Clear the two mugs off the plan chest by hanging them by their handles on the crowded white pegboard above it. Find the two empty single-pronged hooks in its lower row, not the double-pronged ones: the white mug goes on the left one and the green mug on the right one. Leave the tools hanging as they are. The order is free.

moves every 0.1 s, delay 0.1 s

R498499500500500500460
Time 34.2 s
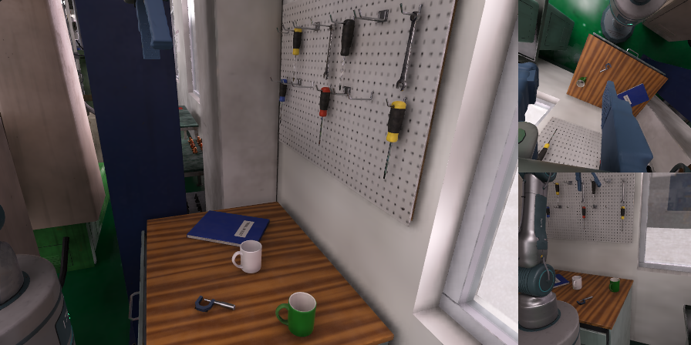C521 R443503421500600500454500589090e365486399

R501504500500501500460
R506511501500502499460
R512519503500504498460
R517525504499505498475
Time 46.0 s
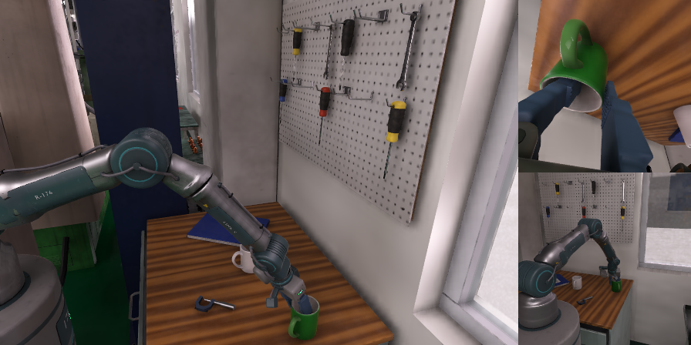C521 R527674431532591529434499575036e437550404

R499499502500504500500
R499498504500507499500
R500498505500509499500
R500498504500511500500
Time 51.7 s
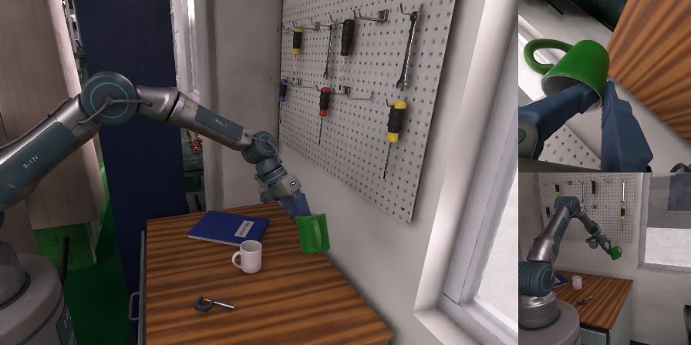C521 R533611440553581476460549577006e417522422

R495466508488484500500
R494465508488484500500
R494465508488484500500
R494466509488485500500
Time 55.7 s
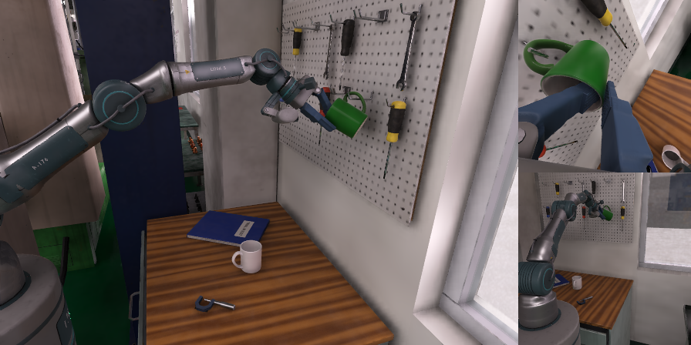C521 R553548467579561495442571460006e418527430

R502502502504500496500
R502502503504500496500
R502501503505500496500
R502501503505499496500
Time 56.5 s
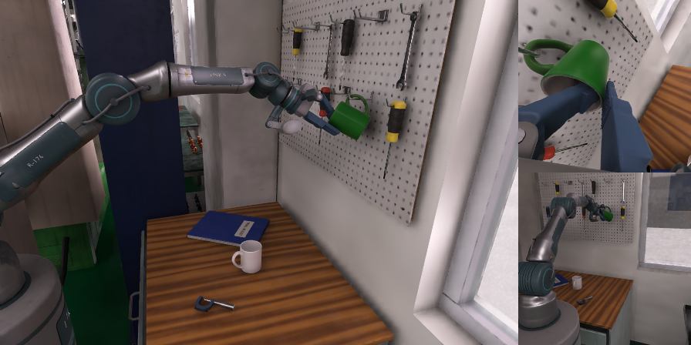C521 R557551470585553503450581469006e416524428

R502501502503499497500
R501500502502499498500
R500500500501500499500
R499500500
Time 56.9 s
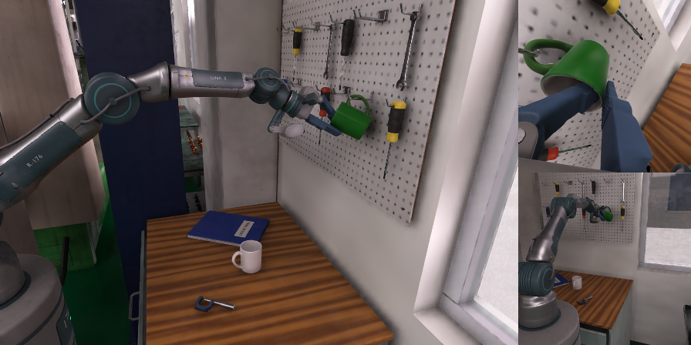C521 R558552471587549505454584472006e415523427

hold
hold
R498500499500500500530
hold
hold
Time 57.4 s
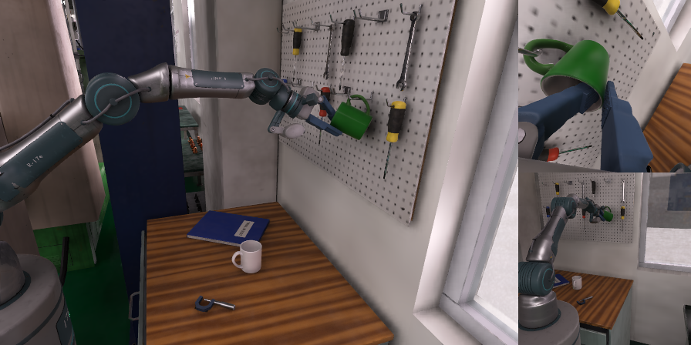C521 R559552471587549505454585473009e416524427

hold
hold
hold
R495499500
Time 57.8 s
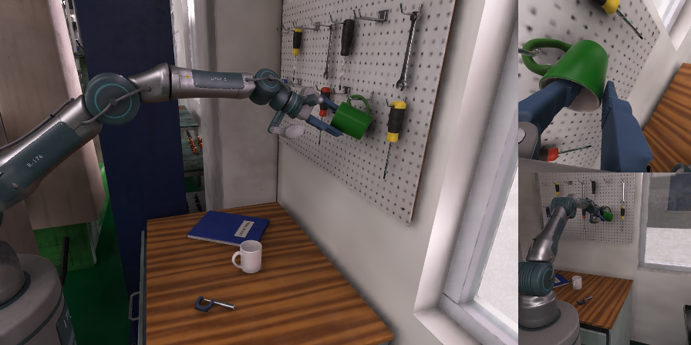C521 R559552471587549505454585473036e416524427

R488499500
R480496500
R472490502
R466486504502500501500
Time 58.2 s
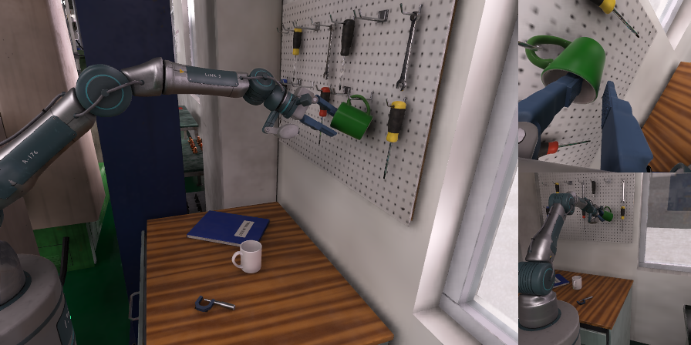C521 R555552471587549505454585473036e412519426

R460485505506502503500
R456490504511505505500
R456500502517508508500
R461511498521510510500
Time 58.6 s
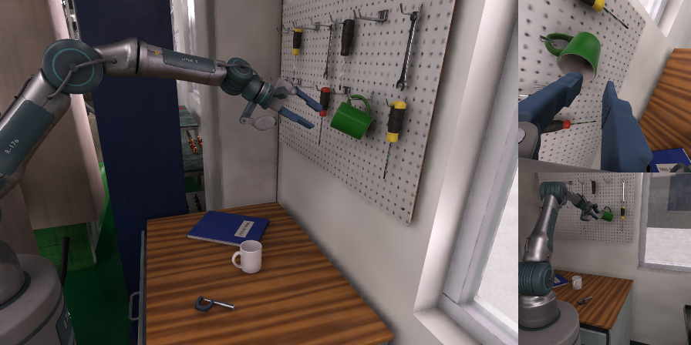C521 R537547474585552507450585485036e400507424

R467518497523512511500
R473522497523512511500
R478525499522513512500
R482527500522513512500
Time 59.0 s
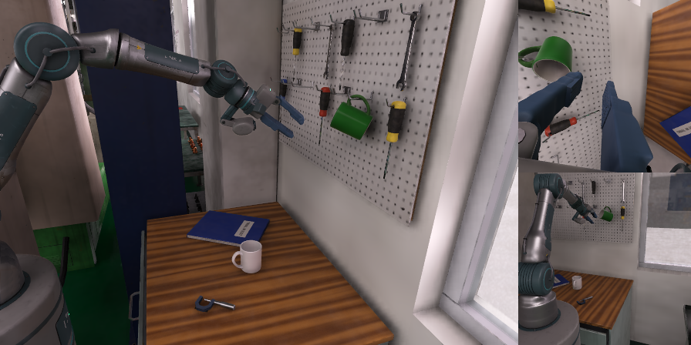C521 R525554473580559512440578517036e391500420

R486528502521514512500
R488527503521514512500
R489527503520514513500
R491526503520515513500
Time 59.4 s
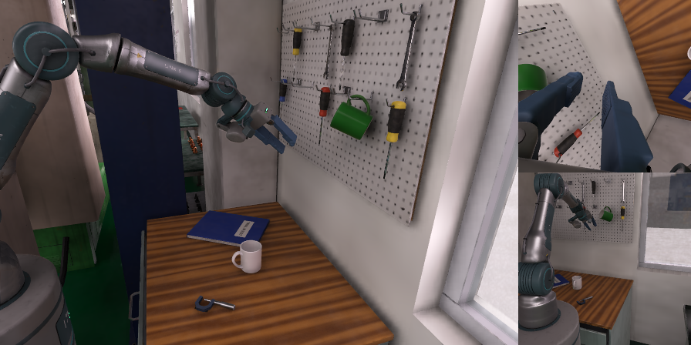C521 R519566474572568517435556552036e391500419

R492526504519516513500
R492525504518516514500
R492524504517516514500
R493524504517517514500
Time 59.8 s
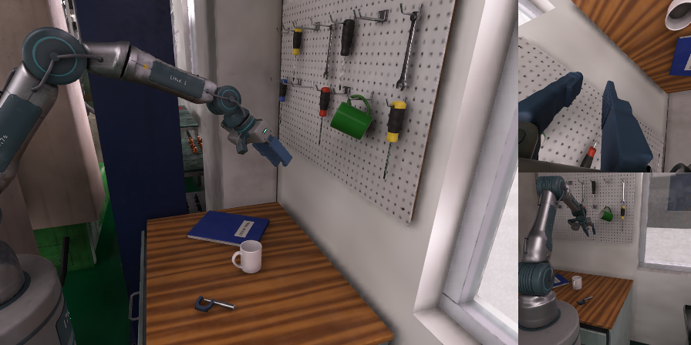C521 R516578476562575522443525578036e394502420

R494525505516517514500
R494524505516517514500
R494525505515518515500
R495524504514519515500
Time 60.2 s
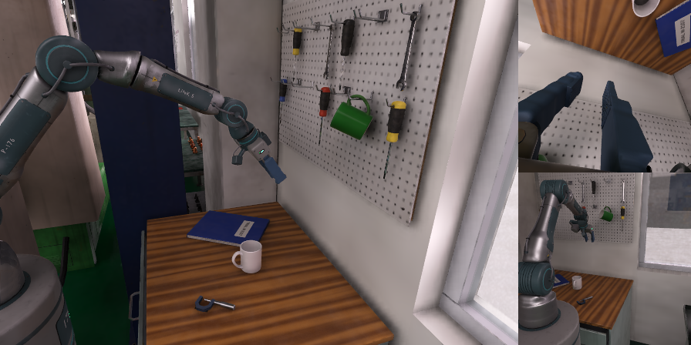C521 R513590479551582527467490594036e399506421

R495524505513519515500
R495524505513519515500
R495524505513519515500
R495524505512519516500
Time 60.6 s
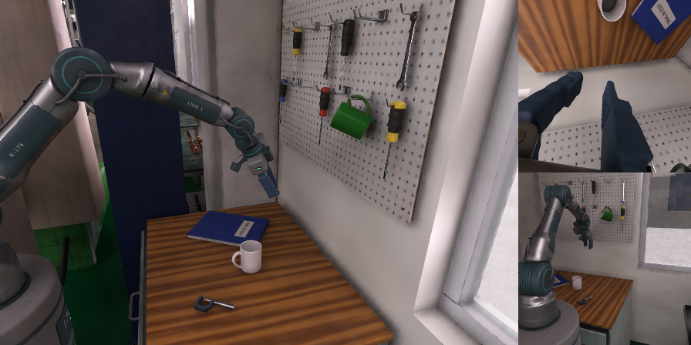C521 R512601481540586531499467594036e405511423

R495524505510519516500
R495525505510520516500
R494525505509520517500
R495525505508520517500
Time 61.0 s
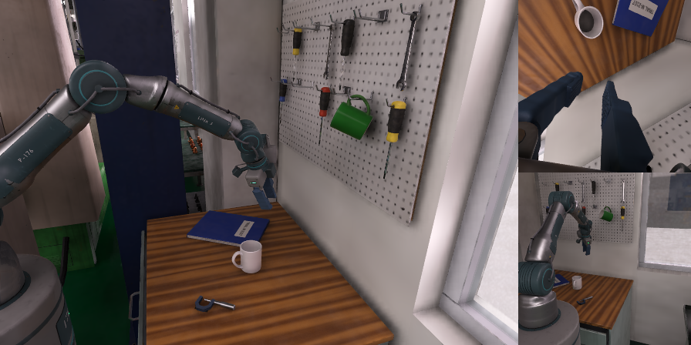C521 R510611484530589534531457585036e411517424

R495526506507520517500
R495527506507521517500
R495527506506521517500
R494529506505520517500
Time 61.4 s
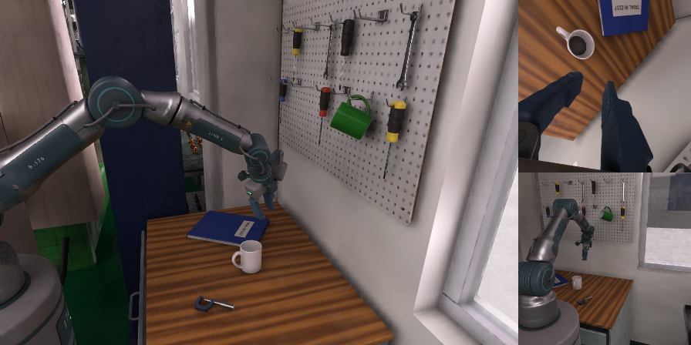C521 R509623486518591537565461565036e417525426

R494530507505520517500
R495531507504521518500
R495533507503521518500
R495534507502519517500
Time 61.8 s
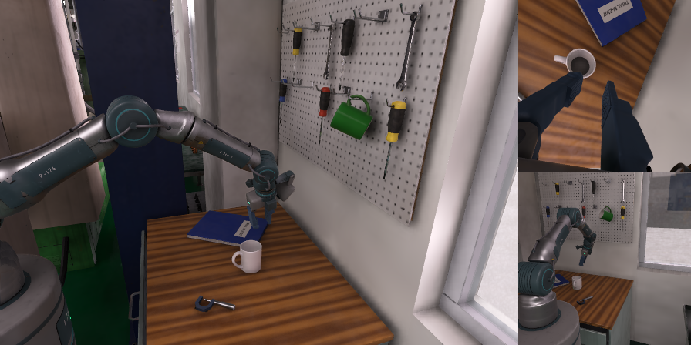C521 R507638490504591540592481535036e424536429

R495532507501517515500
R496528506501513511500
R497523505501507506500
R498516503
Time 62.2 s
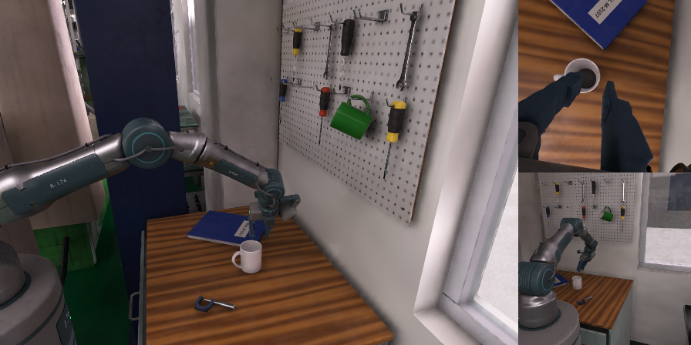C521 R506650492495591542599498515036e430550431

R498507501
R498500500
hold
hold
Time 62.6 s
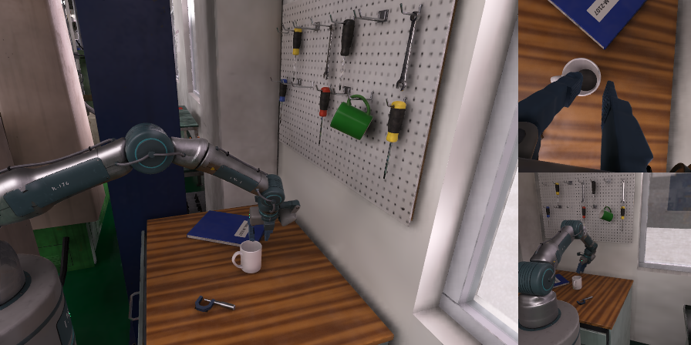C521 R506655493494590542599500513036e431553432

hold
R499507502
R498516504500501500500
R498524506
R497527506
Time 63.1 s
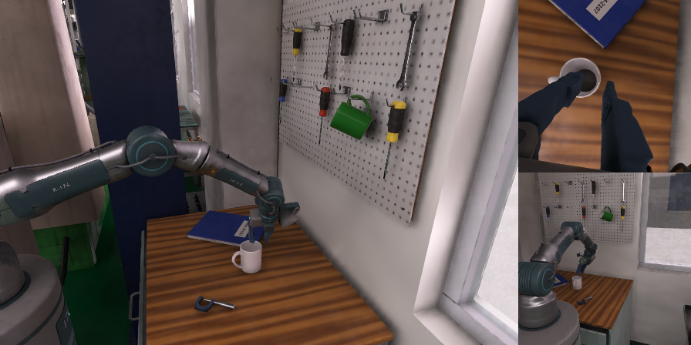C521 R506658494495590542599500512036e431556433

R496527505
R495523504500500499500
R494518503
R494512502
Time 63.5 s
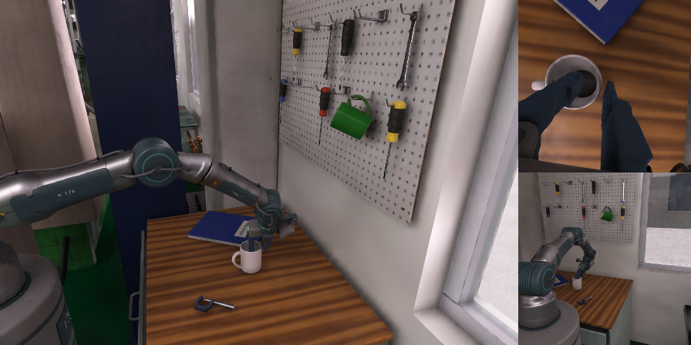C521 R505670497495591542599500512036e433564435

R496506500
R498501500
hold
hold
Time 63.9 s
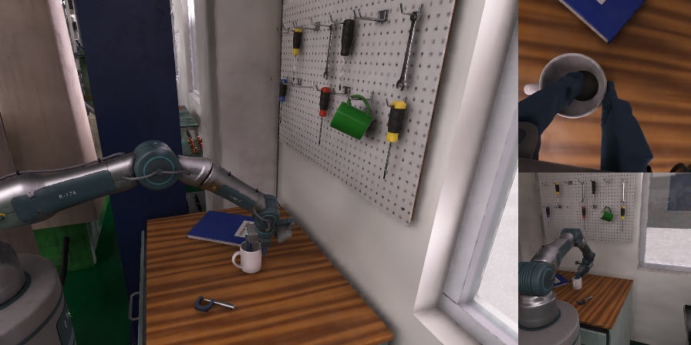C521 R504674498495591542599500512036e433565436

hold
hold
R499498499
R499498498
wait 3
